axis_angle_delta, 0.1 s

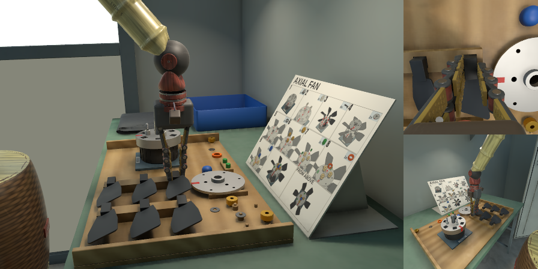R 543 -90 59, 0 8 -100, 100 -8 -1, 19. Base. Camera 416 -909 387, 23 93 -28, 97 -24 -3

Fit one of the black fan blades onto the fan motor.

position: 0.0 0.1 1.3; rotation: 0.67 -0.66 -0.36 0.1; gripper: 1.2
base: 0.0 0.0 0.0
